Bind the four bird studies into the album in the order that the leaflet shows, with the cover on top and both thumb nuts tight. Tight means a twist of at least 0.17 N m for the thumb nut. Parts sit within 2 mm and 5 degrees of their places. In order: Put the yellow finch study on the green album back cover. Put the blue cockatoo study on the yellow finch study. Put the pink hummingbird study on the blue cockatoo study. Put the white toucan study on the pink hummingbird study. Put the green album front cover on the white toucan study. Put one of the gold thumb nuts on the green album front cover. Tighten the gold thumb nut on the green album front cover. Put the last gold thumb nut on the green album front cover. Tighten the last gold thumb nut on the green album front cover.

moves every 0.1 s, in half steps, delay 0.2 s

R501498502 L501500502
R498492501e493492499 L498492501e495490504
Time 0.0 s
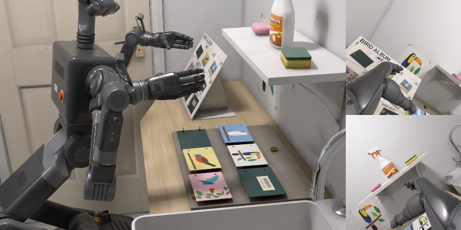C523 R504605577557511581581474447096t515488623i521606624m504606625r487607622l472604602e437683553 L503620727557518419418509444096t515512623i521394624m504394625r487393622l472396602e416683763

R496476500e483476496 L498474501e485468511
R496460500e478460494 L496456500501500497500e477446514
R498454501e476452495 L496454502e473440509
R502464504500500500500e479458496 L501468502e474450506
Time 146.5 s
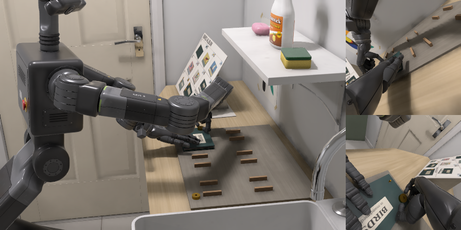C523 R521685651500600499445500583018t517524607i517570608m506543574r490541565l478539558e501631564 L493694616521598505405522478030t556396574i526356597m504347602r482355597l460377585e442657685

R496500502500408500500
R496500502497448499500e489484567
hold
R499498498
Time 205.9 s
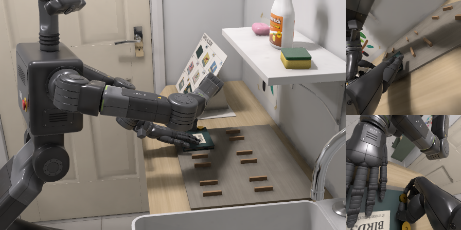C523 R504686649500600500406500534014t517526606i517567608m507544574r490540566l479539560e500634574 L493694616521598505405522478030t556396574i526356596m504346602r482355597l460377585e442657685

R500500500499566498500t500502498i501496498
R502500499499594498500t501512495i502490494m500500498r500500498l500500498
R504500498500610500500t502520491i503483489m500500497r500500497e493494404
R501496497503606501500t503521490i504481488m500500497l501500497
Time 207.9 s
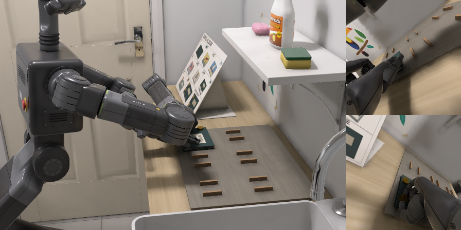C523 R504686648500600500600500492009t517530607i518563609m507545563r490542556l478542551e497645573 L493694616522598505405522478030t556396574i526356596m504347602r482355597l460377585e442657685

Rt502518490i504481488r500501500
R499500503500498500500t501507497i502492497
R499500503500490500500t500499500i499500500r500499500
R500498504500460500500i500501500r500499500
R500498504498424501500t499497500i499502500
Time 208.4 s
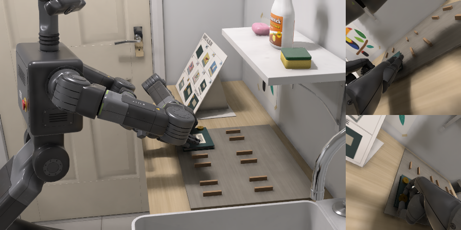C523 R504686648500600500600500493009t517529607i518563609m507545563r490543556l478542551e497645573 L493694616521598505405522478030t556396574i526356596m504346602r482355597l460377585e442657685

R501498502500398500500t500497500i500502500e507464408
R501496502500386500500t499494499i499505499m500500501r500500501l500500501
R501496502500384500500i499506499m500499505r500500503
R501496502503388501500t500498500m500499506r500499504l501498505e498452432
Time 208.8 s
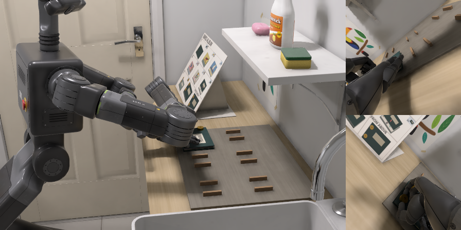C523 R504686648500600499589500545014t517526607i517566609m507545563r490542556l478542551e498641562 L493694616521598505405522478030t556396574i526356596m505346602r482355597l460377585e442657685

R503498501503400501500i500501499m500500506r500499507l500499503
R503496503503410501500m500500506
R502498504503416501500t500501500i500499500m499500505r500500504l501498503
R502498504503418501500m499499504l501498503
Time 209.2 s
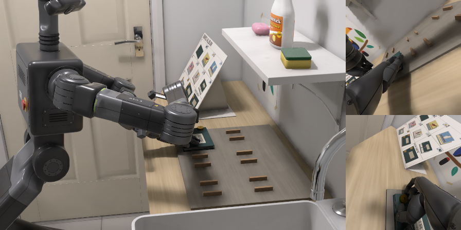C523 R504685649500600499535501594019t517523607i517571608m507544569r491540562l478540555e498632548 L493694616521598505405522478030t556396574i526356596m504346602r482355597l460377585e442657685

R502498504500418500500r500500502
R502498504500418500500m500500501l500500502
R500500504500408500500e503536555
R497502503500392500500
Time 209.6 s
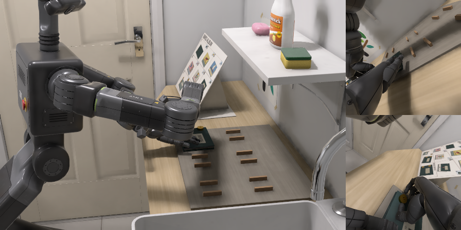C523 R504685649500600500485500599018t517524607i517570608m506543574r491541565l479538558e499630550 L493694616521598505405522478030t556396574i526356596m504346602r482355597l460377585e442657685

R494504502500386500500
R497502503500390500500 Lm501525521
R499500503500416500500
R498500501500456500500
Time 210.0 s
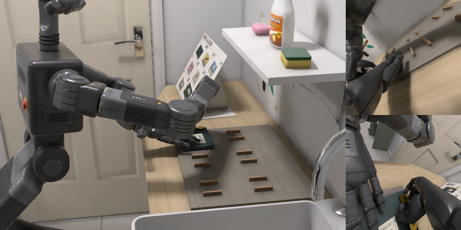C523 R504686649500600500419500559018t517524607i517570608m506544574r491541566l479539559e500635564 L493694616521598505405522478030t556396574i526356596m504346602r482355597l460377585e442657685

hold
hold
hold
Rt500502500i500497500
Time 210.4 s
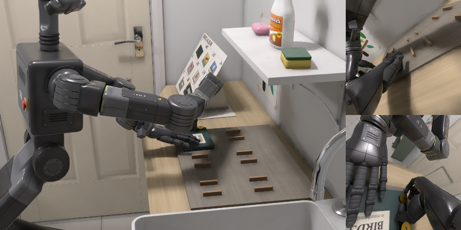C523 R504686649500600501406500534018t517524607i517570608m506544574r491541566l479539559e500635574 L493694616522598505405522478030t556396574i526356596m504346602r482355597l460377585e442657685

Rt501505500i501495500
Ri501495500
R500498500498508501500i501495500
R500498500498534501500t500497500i501495500
R500500500500566500500i500495500 Lm501526520
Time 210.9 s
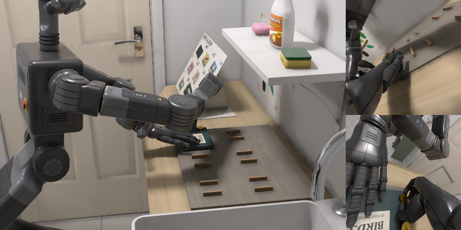C523 R504686649500600500406500534013t517527607i518566608m506544574r491541566l479539559e500635574 L493694616522598505405522478030t556396574i526356596m504346602r482355597l460377585e442657685

R502500499499594498500t500503498i500496498e497502408
R503500497500610500500t501514494i502489493m500500497r499500497l500501498 Lm500525520
R503498497502608499500t502522490i504483488l501500497
R501498497502598499500t503521490i504481488m500500497l501501497
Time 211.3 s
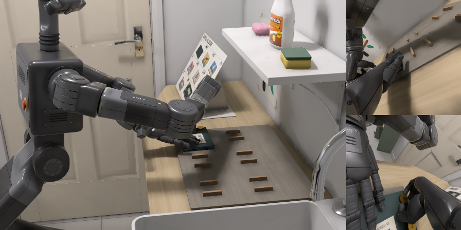C523 R504686649500600499426501567012t517525607i518562608m506544574r491541566l479539559e500636564 L493694616522598505405522478030t556396574i526356596m505347602r482355597l460377585e442657685

R499498498502590499500t503522489i505478487m500500497r500500497l501501497
R497498499501588502500m500500497
R497498499501588502500i505478486m500500497r500500497l500500498
R496500500500588500500i505478485m500500497r500500497l500500498e492520497
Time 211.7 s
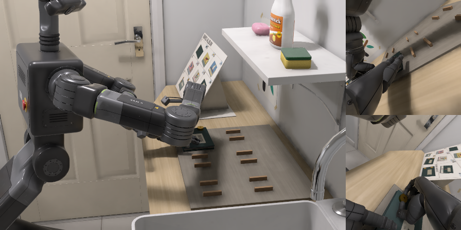C523 R505686649500600499487501599009t517529606i518563608m506544570r490540563l479540556e498634550 L493694616522598505405522478030t556396574i526356596m504347602r482355597l460377585e442657685

R496500500499594498500
R496500500500602500500m500500497r500501497l500501498
R496500502500612500500 Lm501524520
R496500502500620500500m500500497r500501498l500501498e501542592
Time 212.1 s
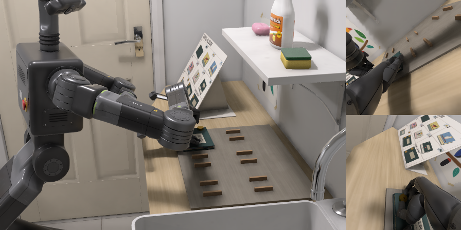C523 R505686648500600500547501588009t517529607i518563608m506544567r490540559l479540553e496637548 L493694616522598505405522478030t556396574i526356596m504347602r482355597l460377585e442657685

R494500502499620498500
R494500502497614499500
R495500504497582499500m500501499r500501499l500501500e491524584
R497500503497538499500
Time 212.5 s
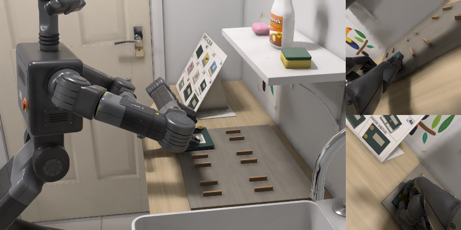C523 R504686648500600501596500528009t517529607i518563608m506544563r490541557l478541551e496645563 L493694615521598505405522478030t556396574i526356596m504346601r482355597l460377585e442657685

hold
R497500503498502501500
hold
hold
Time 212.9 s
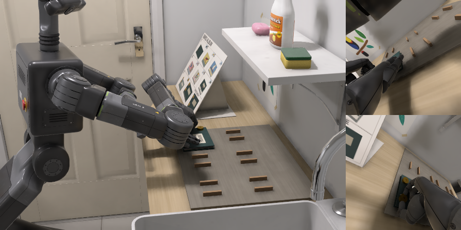C523 R504686648500600500600500492009t517529607i518563608m506545563r490542556l478542551e495648573 L493694616521598505405522478030t556396574i526356596m504346602r482355597l460377585e442657685

R501498502500500500500
hold
hold
R499500503 Lm501525520
R501500502
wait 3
R499500503500496500500t502519491i504480488r500501499
R498500505500486500500t501508497i502491496r500501500 Lm501525520
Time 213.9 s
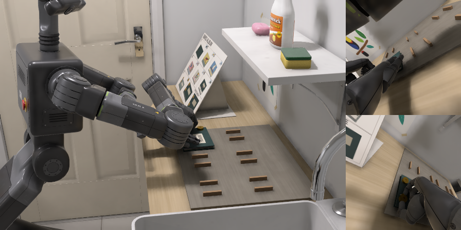C523 R504686648500600500600500491009t517529607i518563608m506545562r490542556l478542551e495648573 L493694616521598505405522478030t556396574i526356596m504347602r482355597l460377585e442657685

R500498504500456500500t500499500i500500501r500499500
R500498504500422500500i500501500r500499500
R500496504500394500500t500498500i499502500e509462406
R499498503500382500500t500497500i500502499
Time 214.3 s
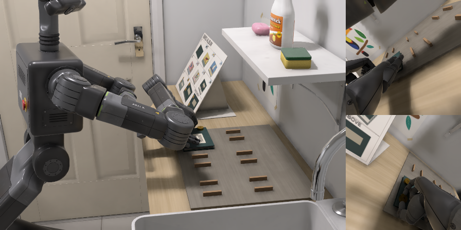C523 R504686648500600500599500511010t517529607i518563609m506545562r490542556l478542551e496647570 L493694616522598505405522478030t556396574i526356596m504347602r482355597l460377585e442657685

R501496502500384500500t499495500i499504499m500500501r500500501
R503498501502390499500t499494501i499506499m500499505r500500503l500500503e501452435 Lm501524520
R503498501503402501500t500498499i500504499m500498507r500499504l501498505
R503498501503410501500m500498508r500498507l501497506
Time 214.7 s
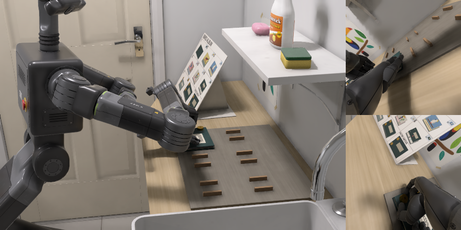C523 R504686649500600499562501578016t517524607i517567608m506545563r490542557l478542551e497640553 L493694616522598505405522478030t556396574i526356596m504347602r482355597l460377585e442657686

R502498504503414501500m500500506r500499505l501498504
R502498504501414502500m500501504r500499504l500500502
R502498504500414500500t500501500m500501503l500500502
R500498504500414500500r500500502
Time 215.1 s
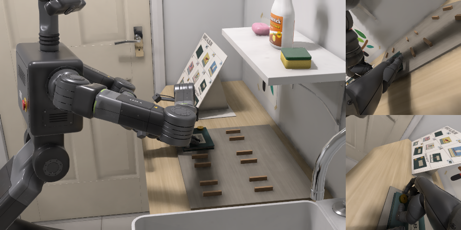C523 R504686649500600500504500600018t517523606i517570608m506543572r490540563l479539557e497633548 L493694616521598505405522478030t556396574i526356596m504346602r482355597l460377585e442657685

R499502503500404500500
R497502503500392500500
R497502503501388502500e509502596
R497500503500394500500
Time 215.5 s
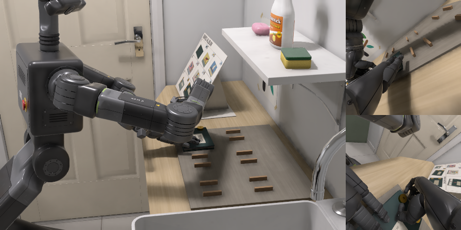C523 R504686649500600499444501583018t517524607i517570608m506544574r490540565l479539559e499634556 L493694616521598505405522478030t556396574i526356596m504346602r482355597l460377585e442657685

R498500501500426500500
R498500501500464500500 Lm502525521
R499500498
hold
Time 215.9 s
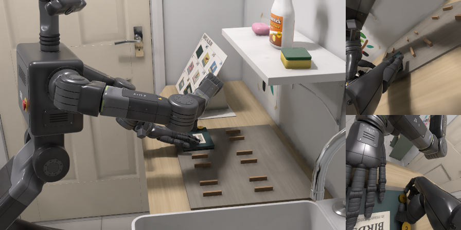C523 R504686650499600501406499535018t517524607i517570608m506544574r490540566l479539559e500634573 L493694616522598505405522478030t556396574i526356596m505346602r482355597l460377585e442657685

Lm501525520
Rt500504500i500496500
Rt500505500i500495500
R500500500499502498500 Lm501525520
Rt500498500i500495500
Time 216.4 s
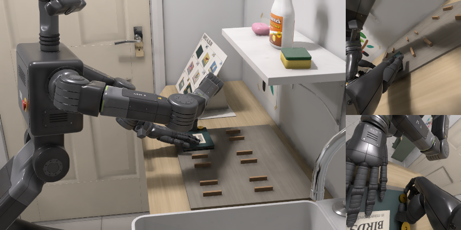C523 R504686649500600500406499533017t517525607i517569608m506544574r490540566l479539559e500634575 L493694616522598505405522478030t556396574i526356596m505347602r482355597l460377585e442657685

R498498501500512500500i500495500
R498498501500540500500i500498500
R502500499500572500500t501505498i501496498m500500499e500500431
R504500498500598500500t501512496i502491495m500500497r500500497l500500498
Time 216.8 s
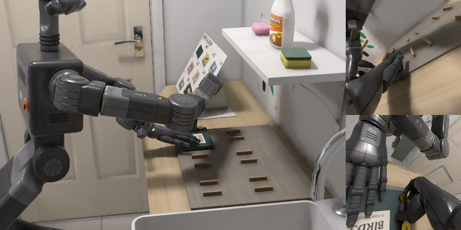C523 R504686650500600500407500536013t517526607i518564608m506543574r490540566l479539559e500634574 L493694616522598505405522478030t556396574i526356596m505347602r482355597l460377585e442657685

R503498497500610500500t502519492i503485491l501500497
R501498497501606502500t502520490i504481488m500500497 Lm500524519
R499498498503596501500m500500497r500500497l501501498
R497498499502590499500t503522489i505478487m500500497l500500498
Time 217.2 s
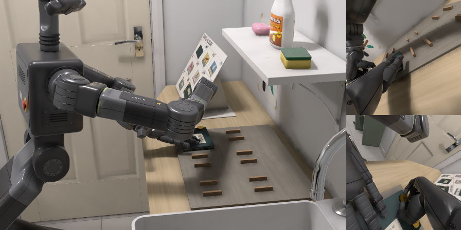C523 R504686649501600499444501583009t517529606i518563607m506544572r490540563l479539558e499634558 L493694616522598505405522478030t556396574i526356596m505347602r482355597l460377585e442657685

R497498499500586500500m500500497r500500497l500500498
R496498500501584502500i505478486m500500497r500500497l500500498
R496500500500586500500
R496500500500592500500i505478485m500500497r500501497l500501498
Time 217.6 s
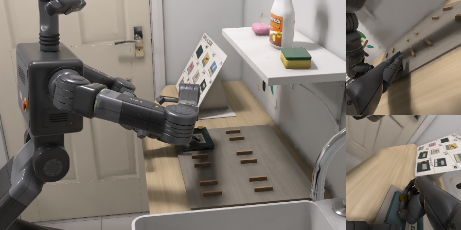C523 R505686649500600500505500600009t517530607i518563608m506544568r491540561l479540555e498632548 L493694615522598505405522478030t556396574i526356596m504347602r482355597l460377585e442657685

R496500502500598500500 Lm501524520
R496500502500608500500
R494500502498620501500m500501498r499501499l500501499
R494500502498622501500e499540608
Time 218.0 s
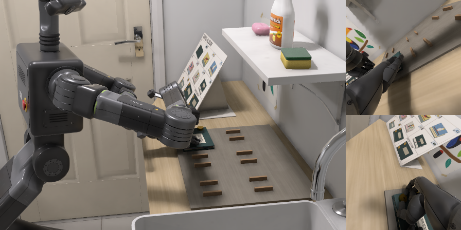C523 R505686648500600500562500578009t517529607i518563608m506544565r491541557l479541552e497636550 L493694615522598505405522478030t556396574i526356596m504347602r482355597l460377585e442657685

R495500504497614499500 Lm502524520
R495500504497582499500r500502499l500501499
hold
R497500503498510501500
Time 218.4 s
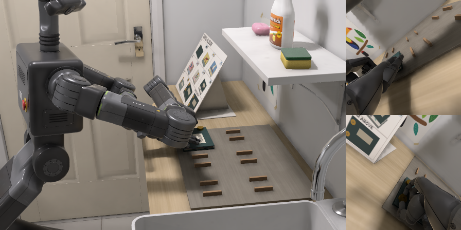C523 R504686648499600501600501509009t517529607i518563608m506545563r490542557l478542552e497644569 L493694615521598505405522478030t556396574i526356596m504346602r482355597l460377585e442657685

hold
Lm501525520
R498500505500498500500t502515493i503484491
R498500505500496500500t501504499i501496499
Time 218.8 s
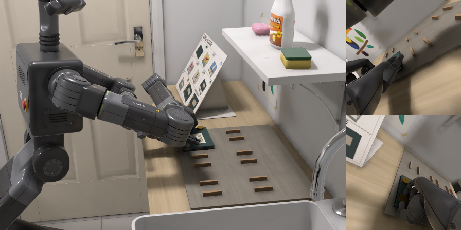C523 R504686648500600500600500491009t517530607i518563608m506545563r490543556l478542551e496646573 L493694616521598505405522478030t556396574i526356596m504346602r482355597l460377585e442657685

R498500505500482500500t500499500i500501500
R500498504498448501500t500498500
R502498504498414501500t500497500i500502499e510466424
R501496502500392500500t500497500i500502499 Lm501524520
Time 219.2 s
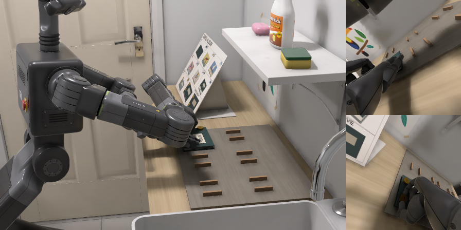C523 R504686648500600501600500500010t517529607i518564609m506545563r490543556l478542551e496646572 L493694616521598505405522478030t556396574i526356596m504347602r482355597l460377585e442657685

R500496500502384499500t499494501i499506499m500499503r500499502l500499501
R500496500502386499500i499505500m500500506r500496504l501498505e498458416
R501498502502392499500t500498499m500500506r500499505l500498503e502448441
R503496503503402501500t500501499m500500506r500499503l501498505
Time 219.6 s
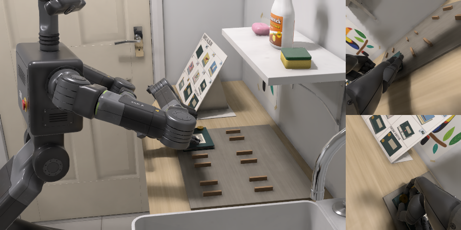C523 R504686649500600499580501560015t517525607i517567608m506544563r490543556l478542551e497640556 L493694616521598505405522478030t556396574i526356596m505347602r482355597l460377585e442657685

R503498503503412501500m500500505r500501505l500500503
R503498503503416501500m500499504
R502498504500416500500i500499500m500500503l500500502
R500498504500416500500r500500502
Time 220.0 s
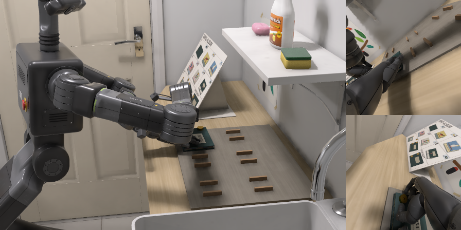C523 R504685649500600500516500599019t516523607i517570608m506544572r490541562l478540557e498631547 L493694616521598505405522478030t556396574i526356596m504346602r482355597l460377585e442657685

R500498504500414500500m500500501 Lm501525521
R500502504500404500500r500499501l500500501
R497502503500390500500r500499501
R495502504501388502500l501500501
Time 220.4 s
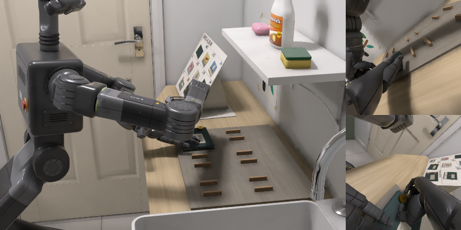C523 R505685649500600499459501591018t516524607i517569608m506544574r490541565l478540558e499631553 L493694616521598505405522478030t556396574i526356596m504346602r482355597l460377585e442657685

R497500503501396502500
R498500501500428500500l501499501
hold
hold
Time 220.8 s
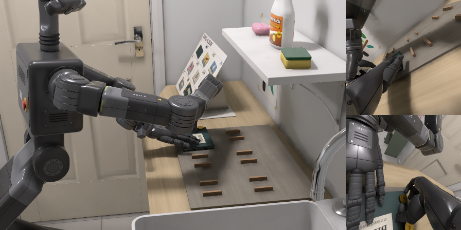C523 R504686650499600501409499541018t516524607i517569608m506544574r490540566l479540559e500634570 L493694616522598505405522478030t556396574i526356596m504346602r482355597l460377585e442657685

hold
hold
Rt501505500i501495500
Lm501525520
Ri501495500
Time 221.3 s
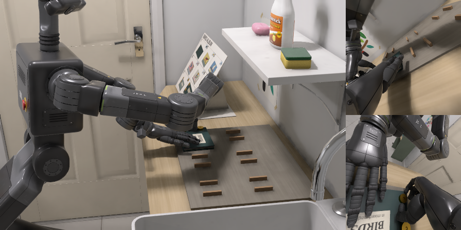C523 R504686649500600500406500534018t516524607i517569608m506544574r490540566l479539560e500634574 L493694616522598505405522478030t556396574i526356596m504346602r482355597l460377585e442657685

R501500502500508500500t500501500i500495500
R501500502500534500500t500497500i500497500 Lm501525520
R500500500500566500500t500506497i501492496m500500499r500500499l500500499e501500435
R501500497499594498500t502516492i503486491m500500497r500500497l500500497
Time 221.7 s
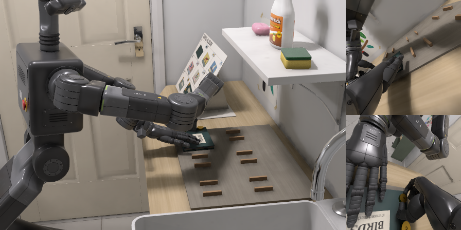C523 R504686650500600500407500536011t517528607i518564608m506543574r490540566l479539560e500634574 L493694616522598505405522478030t556396574i526356596m504347602r482355597l460377585e442657685

R503498497500610500500t503523489i504481488
R501496497501606502500m500500497r500500497l501500497
R499496498503596501500t504523488i504479487m500500497r500500497l501501497
R497498499500590500500m500500497r500500497
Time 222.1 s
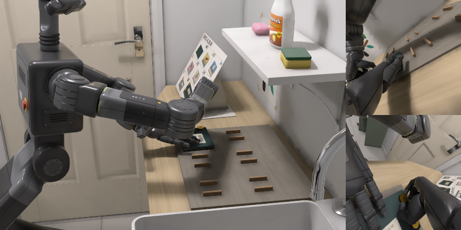C523 R505686649501600499442501581010t516528606i518562607m506543572r490540564l479539558e500634559 L493694616522597505405522478030t556396574i526356596m505347602r482355597l460377585e442657685

R497498499500588500500t506522488m500500497r500500497l500500498
R497498499500586500500m500500497r500500497l500500498
R496498500500586500500 Lm501524519
R496498500500590500500i504478486m500500497r500501498l500501498
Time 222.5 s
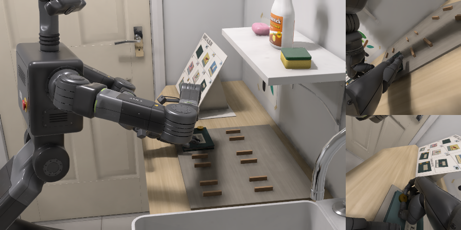C523 R505686649500600499502501600008t514530607i519563608m506544568r491540560l479540555e498631548 L493694616522598505405522478030t556396574i526356596m504347602r482355597l460377585e442657685

R496500502499596498500
R496500502499606498500
R496500502498618501500t507522487m500501498r499501499l500501499
R496500502498620501500
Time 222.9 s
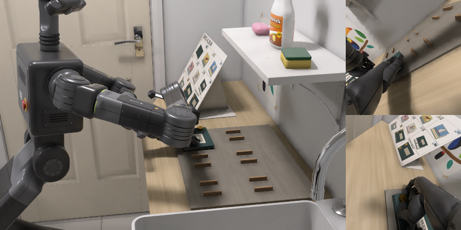C523 R505686648500600500560500580008t514530607i518563608m506544565r491540558l479540552e497635550 L493694616522598505405522478030t556396574i526356596m504347602r482355597l460377585e442657685

R497500503497616499500
R495500504497588499500m500501499r500501499l500501499e491528588
R497498503497548499500
hold
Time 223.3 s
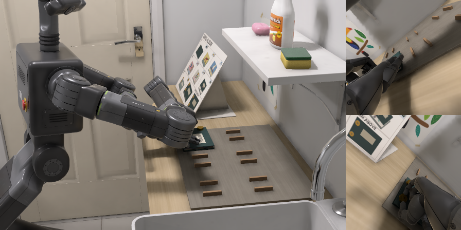C523 R504686648499600501599501513009t514530607i518563608m506545563r490541557l478541552e497644567 L493694616521598505405522478030t556396574i526356596m504347602r482355597l460377585e442657685

R500500500500494500500 L500498500500500500500
hold
L498502501m501522517
Lm501520514
